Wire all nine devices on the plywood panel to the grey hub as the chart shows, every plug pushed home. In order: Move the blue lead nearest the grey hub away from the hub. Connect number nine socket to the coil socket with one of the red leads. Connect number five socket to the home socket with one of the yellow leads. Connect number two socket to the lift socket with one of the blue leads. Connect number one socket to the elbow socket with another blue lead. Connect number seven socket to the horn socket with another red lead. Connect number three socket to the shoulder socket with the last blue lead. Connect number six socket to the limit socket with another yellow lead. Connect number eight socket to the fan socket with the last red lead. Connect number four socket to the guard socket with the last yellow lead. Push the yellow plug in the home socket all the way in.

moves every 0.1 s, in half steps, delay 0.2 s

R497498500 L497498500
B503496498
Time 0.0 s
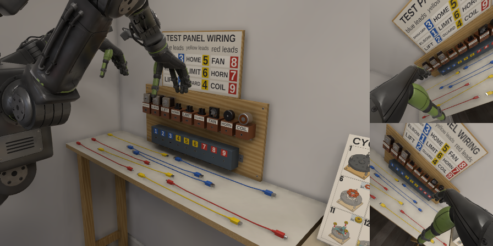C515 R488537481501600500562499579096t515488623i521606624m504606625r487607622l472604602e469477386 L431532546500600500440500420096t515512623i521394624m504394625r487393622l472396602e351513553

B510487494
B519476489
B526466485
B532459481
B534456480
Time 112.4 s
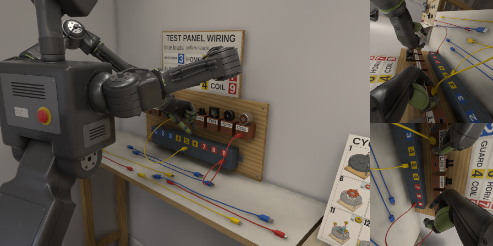C515 R508578514562571467547500588016t515525625i515569625m506544574r490540566l479539559e530516477 L486579562543580542429502570017t515475624i515431625m506456568r490460561l478461555e391495548

L480468482m500500502r500500502
L485474486r500500502l500500501
Lr500500502
hold
L497498499r500500501
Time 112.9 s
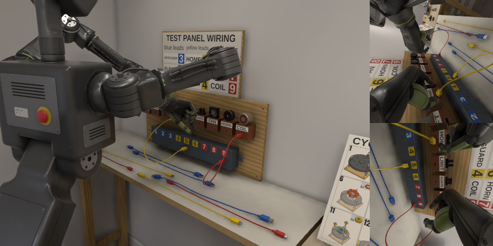C515 R508578514562571467547500588016t515525625i515569625m506544574r490540566l479539559e530516477 L483572559544580542429502571016t515475625i515432625m506457574r490460564l478461559e386489546

R497498499
R497506495502504499500e497498507 L488498500502492499500
R499520487502508499500e491496512 L475502501503478501500
R499530482500510500500e490496515 L465504500503468501500
R499534479500512500500e489496516 L462502499504464500500
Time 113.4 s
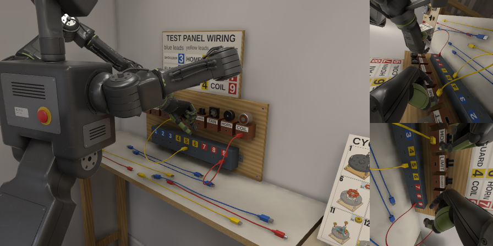C515 R508579514562571466548500588016t515525625i515569625m506544574r490540566l479539559e529516477 L482572559542580543427501569016t515475625i515432625m506456574r490460566l478461559e385488546

R499534479500512500500e488496519 L462504502504464500500
R500534481500510500500e486496520 L463508504503466501500e472522524
R500534481500510500500e490504518 L465510504503466501500e476530526
R501536478500510500500e496518512 L464516505503464501500e488526519
R499536475500508500500 L464516505504464500500e498520513
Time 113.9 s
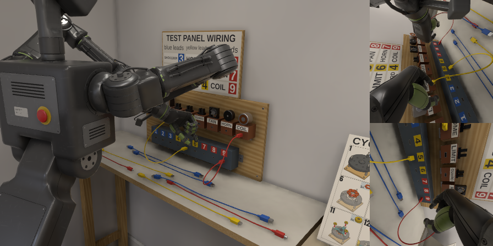C515 R508589508558571460557499582016t515525625i515569625m506544574r490540566l479539559e526515482 L472574560526578557409499542016t515475625i515432625m506456574r490460566l478461559e378490549

R498536473500508500500 L466520506504466500500e506520510
R498534473500506500500 L467524508504466500500
R499534475500506500500 L470526509504464500500
R498534473500506500500 L470528509504464500500e519542516
R500534472500506500500 L473528509505466501500e517552520
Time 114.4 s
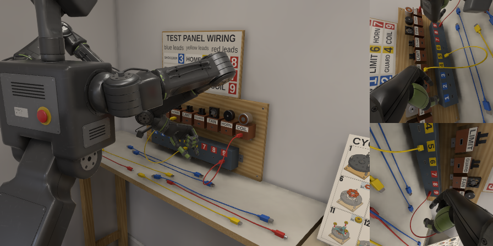C515 R508599502555571456563499577016t515525625i515569625m506544574r490540566l479539559e526522485 L462580563505576564400499509016t515475625i515432625m506456574r490460566l478461559e377496553

R497532472 L475530508505466501500e520556518
R497530472501504502500 L476532507504466500500e523558514
R497528472 L478534506504464500500e523564514
R498526473500504500500 L479536508504464500500e523568512
R499522475 L480536510504466500500e523568507
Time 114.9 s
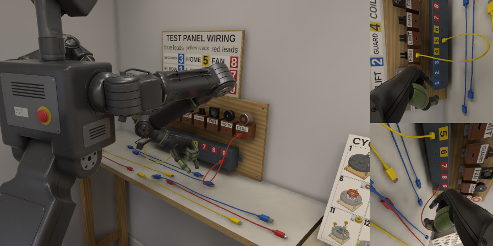C515 R508609494552571453567500574016t515525625i515569625m506544574r490540566l479539559e527530486 L454588565483574565403498476016t515475625i515432625m506456574r490460566l478461559e382510558

R500520477 L481536511503466501500e524560502
R498518478 L482538513503464501500
R499518479 L482540513504464500500
R505516490 L486538511504468500500
R519514505500502500500e512506481 L489538513503472501500
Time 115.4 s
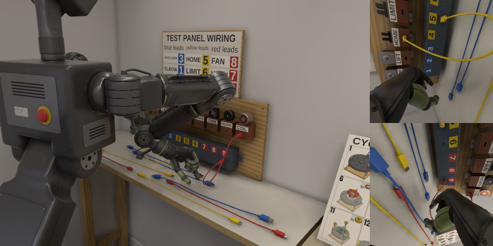C515 R509616487551571452568500573016t515525625i515569625m506544574r490540566l479539559e527536485 L448599568461572557417499444016t515475625i515432625m506456574r490460566l478461559e388527560

R532508523 L494532513503480501500
R542504543 L498522508
R544500550 L501516506
R540498548 L503514505
R531498535e511494484 L502510503
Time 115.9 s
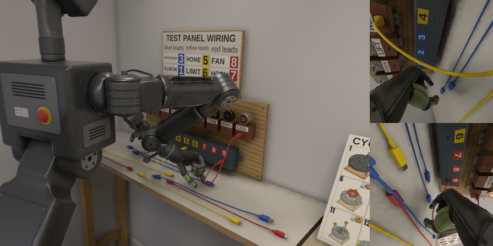C515 R516620491551571452569500572016t515525625i515569625m506544574r490540566l479539559e530536481 L446609571449570549431501428016t515475625i515432625m506456574r490460566l478461559e393536558

R520498521e511502484 L500504500
R508498509e505508485 L499500498
Re505506492
hold
hold
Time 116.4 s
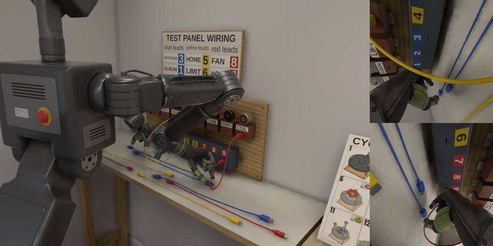C515 R524620500551571452569500572016t515525625i515569625m506544574r490540566l479539559e532535477 L446611572449570550431501428016t515475625i515432625m506456574r490460566l478461559e394538558

hold
R499498498
hold
hold
hold
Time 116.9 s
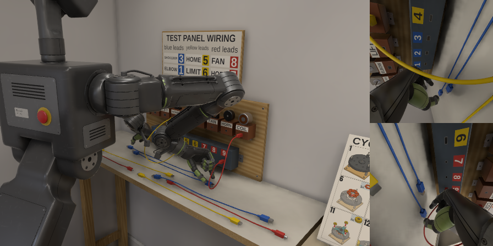C515 R524620500551571452569500573016t515525625i515569625m506544574r490540566l479539559e532535477 L446611572449570550431501428016t515475625i515432625m506456574r490460566l478461559e394538558

R495500499502496499500 L496526498
R492504498502492499500 L495552496499502498500e493552497
R492508498502492499500 L495552496e489556497
R495514499e501518497 L495538499e491544496
R496518498e503526493 L496528498e495532496
R499514498e501522495 L497518499e493524497
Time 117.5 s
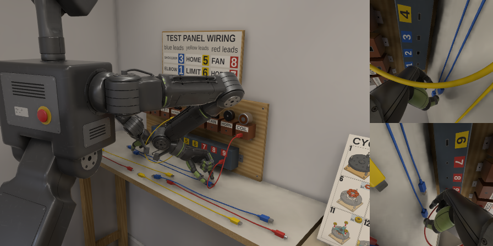C515 R523621500554571455566498576016t515525625i515569625m506544574r490540566l479539559e532536477 L446620572450571550430501428016t515475625i515432625m506456574r490460566l478461559e393546557

R499508498e501512497 L497510499e495516499
Re501506497
Rt502500500 L497502499498500501500
Rt503500500 Lt501500500
hold
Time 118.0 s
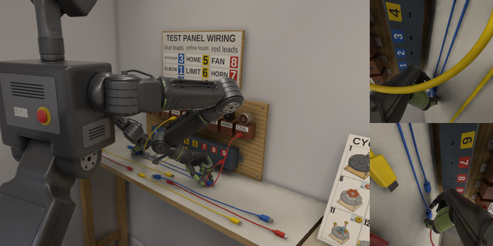C515 R523624500554571455565498576016t513525624i515569625m506544574r490540566l479539559e532540476 L446624572450571550430501429016t514475624i515431625m506456574r490460566l478461559e392552556

Li500500501
R499502498t504501500 Lt501499500
hold
Rt503505500i501495500 Lt501494500i501506500
R499498498t502505500 L496500500i501507500
R499496498t502505500 L496496500t500495500i501508500
Rt501505500i500495500 Lt501495500i501508500
Ri500495500 L497496499t500496500i501508500
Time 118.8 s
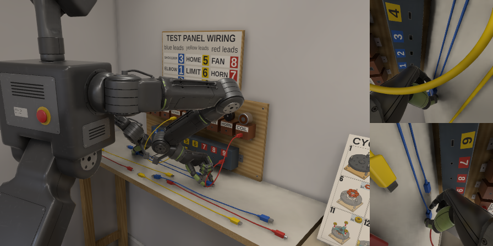C515 R523624500554571455565498576012t514528624i515567625m506544574r490540566l479539559e532540476 L446624572450571550430501429010t514471624i515435626m506456574r490460566l478461559e392551556

Rt501504500i501495500 Lt500499500i500504499
Rt501504500i501494500 Lt501493498i502509497m500500499r500500499
Rt501505500i501494500 Lt501487496i502513495m500500497r500500497l501500497
Rt501505499i501493498 Lt501491497i501508497
Rt501514496i502485495m500500497r500500497l500500498 L499492498m500500497r500500497
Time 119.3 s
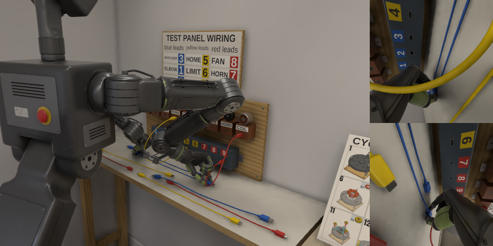C515 R523624500554571455565498576005t515533625i515562626m506544574r490540566l479539559e532540476 L446624572450571550430500429005t515469625i516442626m506456574r490460566l478461559e392551557

R496492498t502520493i503479492l501500497 L498474497m500500497r500500497l500500498
R491484493t502515495i503485495m500500497r500500497 L493456492m500500497l500500498
R480484486t501513496i502487496m500500497r500500497l501501498 L484446481m500500497r500500497l500499498
R468488475t501510497i502490497m500500497r500500497l500500498 L474444469
R457492463m500500497r500500497l500500498 L463446457m500500497r500499498l500499498e487468510
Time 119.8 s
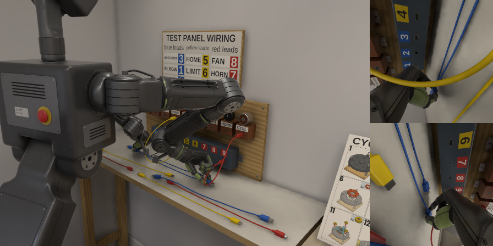C515 R522623499554571455565499576003t515534625i516559626m506544571r490540563l479539557e533539475 L446619571450571550430500429004t515468624i516442626m507456569r490460561l479461555e391548558

R450488455m500500497r500500497l500500498e487520517 L454450451t502489497i502510497m500500497r500499498l500499498
R448476452500498500500m500500497l500501498e482502529 L447464450500504500500t502487497i502512496m500500497r500499498l500499498
R454466458499496498500m500500497r500501498l500501498e473474551 L448474456500510500500t501486496i502513495m500500497r500499498l500499498
R474462492499494498500t501512497i501487496m500500497l500501498e476460542 L465472484500520500500t501485495i502515494m500499498
R495462526497492499500t502514496i502486495 L485464509500530500500t502483494i503517493r500499499
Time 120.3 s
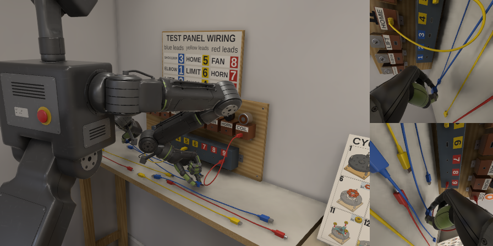C515 R511619489554572456565498576003t514534625i516560626m507544567r490540559l479540553e530542479 L436606560451571550429501430004t515468624i516442626m507456565r490459558l478459552e386541560

R503464540498490501500t502512497i502488496m500501498r499501499l500501499 L498462520498534501500r499498499
R502464543500488500500t502511497i502490497 L504464519498536501500t502488496i502511496
R496464544500484500500t501511497r499501499 L508470514499536498500t501490497i501510497
R490462550499482498500r500501499 L511474507499536498500t501488497i502512496
R484462551500478500500r500501500e485458514 L514478503500534500500t501487496i502514495e461470500
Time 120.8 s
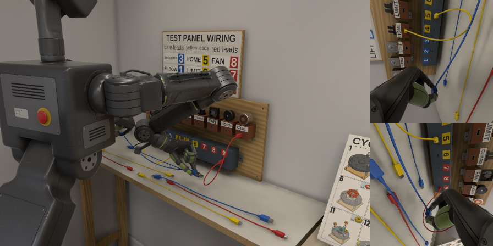C515 R509609495558571460558499582004t515533625i516559626m507545563r490541557l478542551e528531484 L433597561467572561412500452004t515467624i516442625m507455563r490457556l478458551e373531564

R480462552500474500500 L519482500501534497500t502485495i503516494e467474499
R478464553500472500500 L524490502501536497500t502483494i503517493e467482499
R477466551500472500500 L527496502499536498500t502485495i503515494
R475466548500472500500 L528500504499536498500t502484495i503517494
R476470545500470500500 L530504508499536498500
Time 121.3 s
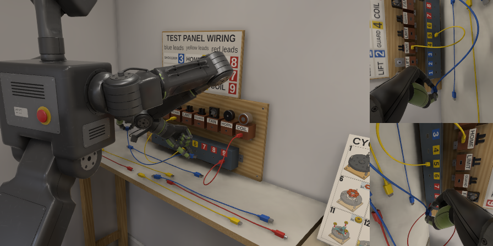C515 R505600510565571474538499592004t514533625i516559626m507545563r490542557l478542551e524520487 L439592563490572569401501484004t515467624i516442626m507455563r490457556l478458551e362524564

R476472545500470500500 L533508508499536498500
R476474542500470500500t502512497i501489497 L532514511499536498500
R475476540501468502500t502511497i501490497 L533518513499536498500
R475478536501466502500i501488496 L534520514499536498500e500504500
R476480531501466502500e516500476 L535524516499536498500e511504498
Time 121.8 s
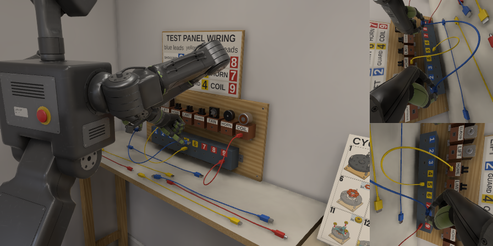C515 R498592524571571493511500599004t514534625i516560626m507545563r490542557l478542551e521511487 L449595565514572568402502519004t515467624i517442626m507455563r490457556l478458551e356524563

R477482528500468500500t501513496i502487496r500501499e526516473 L537526515499536498500e513512506
R479486524500468500500t502515495i503485495e527520472 L537530515499536498500
R478486522501466502500t501513496i502487496e527518467 L535532516499536498500
R481488519501468502500t501515496i502485495e524518467 L533530515499532498500
R483490515500474500500t502516495i502483494e516510476 L529526513499528498500
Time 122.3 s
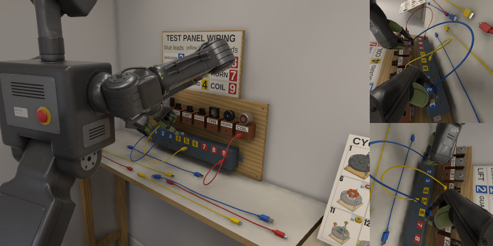C515 R492587534569571515479500598003t514534625i516559626m507545563r490543556l478542551e526511482 L460602570537572558414503551004t515467624i517442626m507455563r490457556l478458551e359526564

R487492510500482500500t502515496i503485495e508502486 L519516508499518498500t503483494
R493494504t502510497i502489497e505498492 L508506502500510500500t503486496i501514495
R497496499501496502500e501500495 Lt502491498i500509497
R497498499 Lt502493498i500507497
L499498498
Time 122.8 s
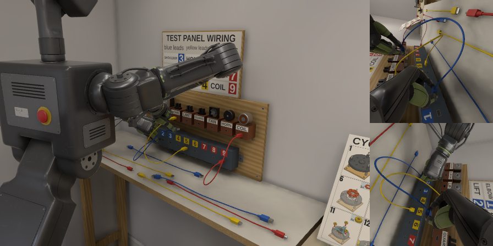C515 R488585539565571529460500591003t514534625i516560626m507545563r490543556l478542551e529513476 L467608573549572548427504568004t515467624i516442626m507455563r490457556l478458551e365531564

Lr500500501
hold
hold
hold
hold
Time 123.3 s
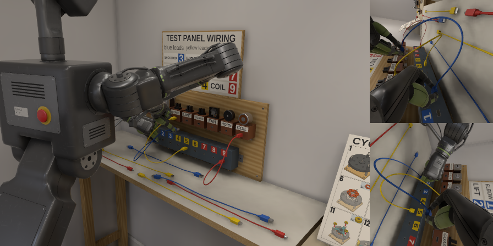C515 R488585539564571530458500591004t514533625i516559627m507545563r490543556l478542551e530513476 L467609573549572548427504569005t516468624i516441625m507455563r490457557l478458551e365531564

R501498497
L501498497
Lt500492498m500500501
hold
hold
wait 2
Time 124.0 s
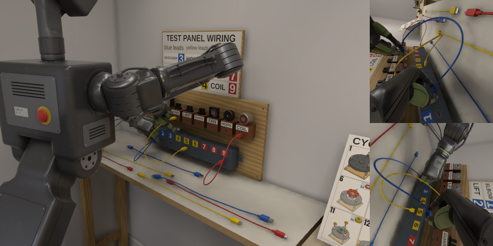C515 R488585539564571529458500591004t514533625i516559627m507545563r490543556l478542551e530513475 L467609573549572548427504568005t516468624i516441625m507455564r490457557l478458551e365531564

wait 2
L504500502500502500500
L506504506503506501500
L508506505
L509502504
L509500504
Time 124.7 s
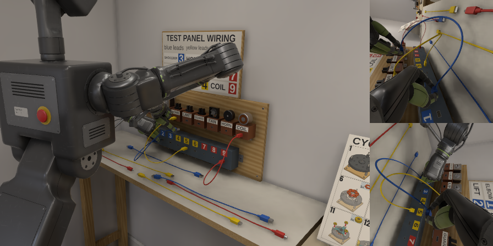C515 R488585539564571530458500591004t514533625i516559627m507545563r490543556l478542551e530513475 L468609573550572548429503570005t516468624i516441625m507455564r490457557l478458551e366531564

L508500502
L505500501
L503498505t499492498l501500501
Lt498491498i501508498
R499498498 Lt499489497i502510497m500500499
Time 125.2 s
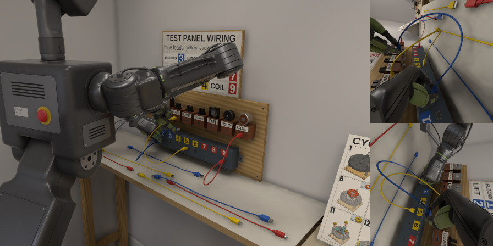C515 R488585539564571530458500591004t514533625i516559627m507545563r490543556l478542551e530513475 L470610574550572548429503570005t516468624i516441625m507455564r490457557l478458551e369532564

Lt499488496i502512496r500500499l500500499
Lt499487496i502514495
L501496502t499485495i502516494
Lt500484495i503517494
hold
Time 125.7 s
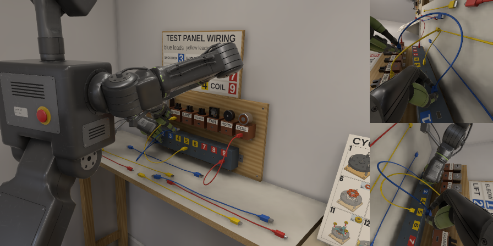C515 R488585539564571530458500591004t514533625i516559627m507545563r490543556l478542551e530513475 L470610575550572547429503570004t516467624i516441626m507455563r490457556l478458551e369532564

hold
Lt500484494
L502498503501500502500t501473489i505527488m500500501l500500501
L503498510502504503500t504461479i508538477
L505496513504506502500t504461479i508539476
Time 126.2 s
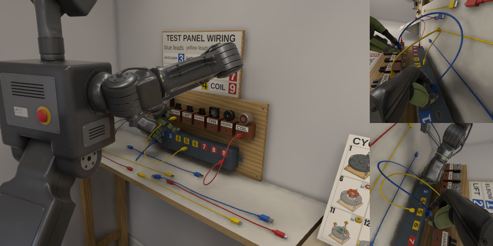C515 R488585539564571530458500591004t514533625i516559627m507545563r490543556l478542551e530513475 L470610575550572547429503570004t516467624i516442626m507455563r490457556l478458551e369532564

L507498515t504461479i509540476m500500499
L508498516503502501500i509540475l501500500
L510498520504502502500
L511498522
L507498524
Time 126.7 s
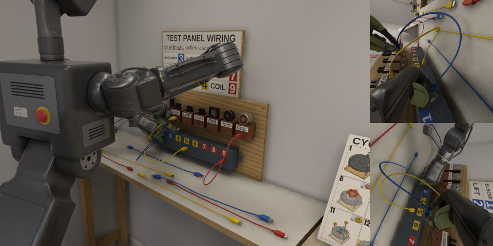C515 R488584538564571530458499591004t514533625i516559627m507545563r490543556l478542551e530513475 L471610576551573546432501573002t516465623i516441626m507455563r490457556l478458551e372531564

L504500519503498501500
L509502518504498500500
L512500516
L513496518
L511496519
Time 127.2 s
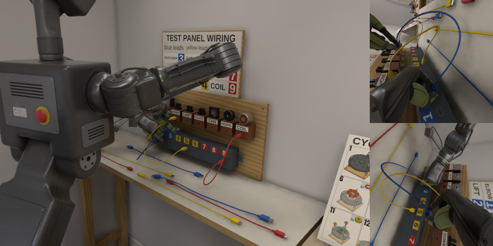C515 R488584538564571530458499591004t514533625i516559627m507545563r490543556l478542551e530513475 L472610577550573546433499574002t517464623i516441626m507455563r490457556l478458551e374530563

L509498518
L505498513
L503496505501496497500
L501496502
L501496502
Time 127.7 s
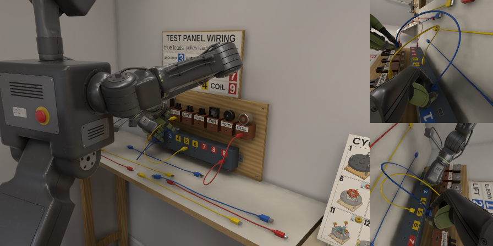C515 R488584538564571530458499591004t514533625i516559627m507545563r490543556l478542551e530513475 L472610577550573546433499574002t517465623i516441626m507455563r490457556l478458551e374530563

L503496501502498499500
hold
hold
Lt505462480
L502496503t502479492i504523491
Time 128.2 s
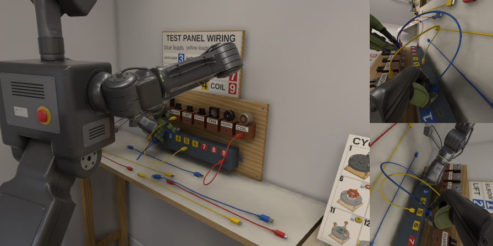C515 R488585539564571529458500591004t514533625i516559627m507545563r490543556l478542551e530513475 L472610577550573547432500573002t516465623i516441626m507455563r490457556l478458551e373530564

Lt499500500i500501500
Lt500502500i499498500
Lt499503499i498496499
Lt499508500i499491499m500500502r500501502l500501501
Lt499509500i500491499m500503504r500500504l500500503
Lt499505501i500495500m500500505r500501504l500502505
Lm499500506r500503504l500501503
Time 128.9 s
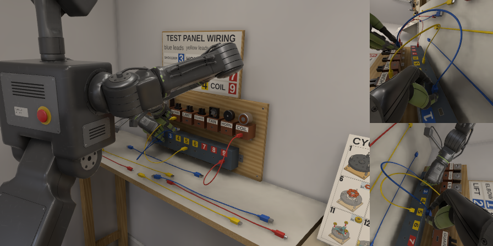C515 R488585539564571529459500591004t514533625i516559627m507545563r490543556l478542551e530513475 L472610578550572547431500573009t516470623i515436625m507455563r490457557l478459551e373530564

L489486490i500501500m499500506r500502504l501502504
L474464476i500501500m500500502r500501505
R488486507502498499500 L451448473500492500500m500500502r500499503l501501503
R474466518502492499500 L431448486500478500500m500500502r500500502
R462454530500486500500 L421452496500470500500m500500502
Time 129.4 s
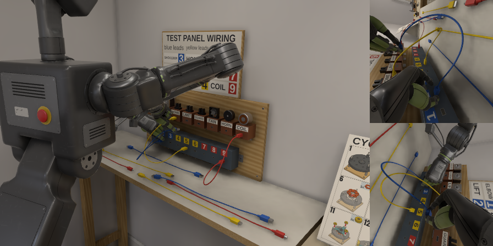C515 R488585539564571529458500591004t514533625i516559627m507545563r490543556l478542551e530513475 L470607575550572547431500573016t515475624i515431625m506457571r490460564l478461558e370527564

R459454536499484503500 L418454503500466500500m500500502
R461464540501482502500e482474513 L419456509500464500500
R466478541501482502500t502511497e483482515 L420458511500462500500
R471488541501482502500m500499501 L423458511502462499500
R475494540501482502500i501489496 L424460513503462501500e433482477
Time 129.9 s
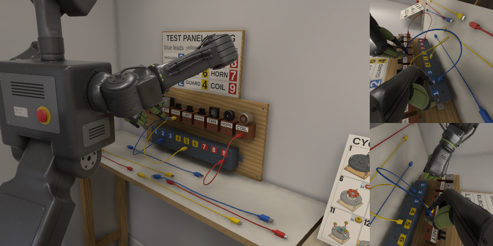C515 R479575548559571538447499585004t514533625i516559627m507545563r490543556l478542551e526506478 L449593575536572560414500551016t515475624i515431625m506457573r490460566l479461559e350514561

R481500542502482503500t502512496i502487495 L427462514501462502500e431502478
R485506544502482503500t502514496i502486495m500501499 L428466513500464500500e431516478
R487514545501482502500t502516495i503485495 L433468512500464500500e438522479
R493520544501484502500t502518494i502483494 L439470511501468502500e448526480
R500520535501488502500t503519494i503481493 L453480507501476502500e463526485
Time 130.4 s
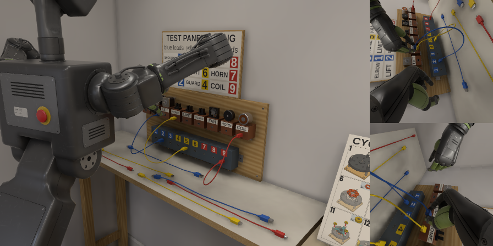C515 R472574560551572547434497575003t514533625i516559626m507545563r490543556l478542551e523507483 L427583579513572569401501517016t515475624i515431625m506457574r490460566l479461559e330513555

R501510521t503520493 L473486505501484502500e477520493
R500504507t502517495i503483494 L488492500500492500500e493508497
R501500502501498502500t502512497i501488496 Le497502499
Rt502510497i501490497 L501496497
Ri501490497
